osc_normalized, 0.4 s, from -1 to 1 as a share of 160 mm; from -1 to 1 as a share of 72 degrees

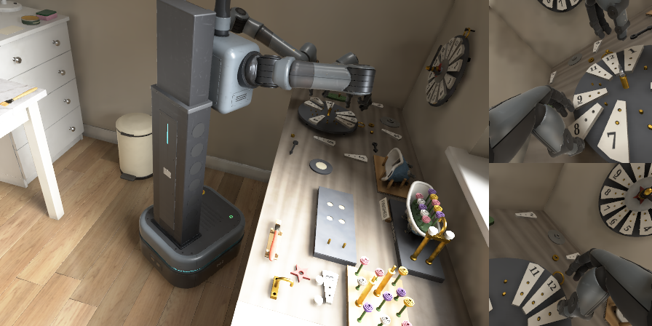R 591 -366 878, 0 -1 -100, 71 -71 1, 48, tips 17 14 123, 26 79 124, 6 79 125, -13 41 66. L 637 -148 832, 0 0 -100, -78 63 0, 53, tips 17 -13 124, 27 -82 125, 6 -82 125, -13 -40 67. Base. Camera -838 -865 1530, 64 47 -60, 67 -73 15

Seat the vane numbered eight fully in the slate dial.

[0.005, 0.002, 0.004, 0.000, 0.000, 0.000, 0.00, 0.000, 0.000, 0.000, 0.000, 0.000, 0.000, 0.000, 0.000, 0.000, 0.000, 0.000, 0.000, 0.000, -0.011, -0.156, 0.000, 0.000, 0.000, -0.11, 0.000, 0.000, 0.000, 0.000, 0.000, 0.000, 0.000, 0.000, 0.000, 0.000, 0.000, 0.000, 0.000, 0.000, 0.000]
